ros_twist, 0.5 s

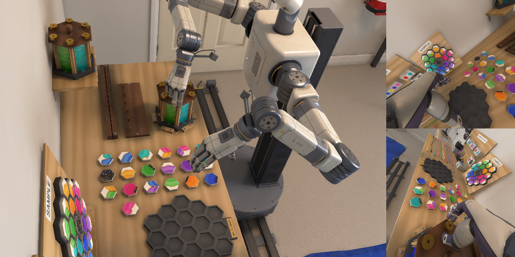R 440 98 163, 0 -1 -100, 46 89 0, 35, tips 15 22 124, 23 72 125, 6 71 125, -10 40 66, -21 39 60. L 429 499 308, 0 0 -100, -100 0 0, 96, tips 15 12 123, 21 -106 124, 4 -106 125, -13 -107 122, -28 -104 102. Base. Camera 723 1140 1197, -22 -64 -74, -97 21 11

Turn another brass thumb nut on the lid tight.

right_twist: {linear: {x: 0.001, y: 0.000, z: 0.000}, angular: {x: -0.01, y: 0.00, z: 1.64}}
right_gripper: {position: 0.035}
right_thumb: {thumb_x: 0.000, thumb_y: 0.000, thumb_z: 0.000}
right_index: {index_x: 0.000, index_y: 0.000, index_z: 0.000}
right_middle: {middle_x: 0.000, middle_y: 0.000, middle_z: 0.000}
right_ring: {ring_x: 0.000, ring_y: 0.000, ring_z: 0.000}
right_little: {little_x: 0.000, little_y: 0.000, little_z: 0.000}
left_twist: {linear: {x: 0.000, y: 0.000, z: 0.000}, angular: {x: 0.00, y: 0.00, z: 0.00}}
left_gripper: {position: 0.096}
left_thumb: {thumb_x: 0.000, thumb_y: 0.000, thumb_z: 0.000}
left_index: {index_x: 0.000, index_y: 0.000, index_z: 0.000}
left_middle: {middle_x: 0.000, middle_y: 0.000, middle_z: 0.000}
left_ring: {ring_x: 0.000, ring_y: 0.000, ring_z: 0.000}
left_little: {little_x: 0.000, little_y: 0.000, little_z: 0.000}
cmd_vel: {linear: {x: 0.000, y: 0.000}, angular: {z: 0.000}}
